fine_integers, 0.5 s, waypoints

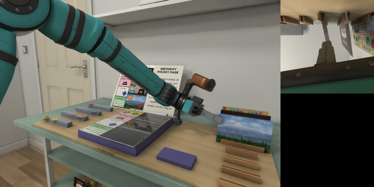R 609 -586 85, -34 -89 -30, 93 -27 -23, 0. Camera -8 -464 288, 95 26 -19, 26 -97 0
60884,-58600,8520,16160,14414,-14107,0

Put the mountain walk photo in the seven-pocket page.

62929,-55459,13618,15615,16110,-14552,0
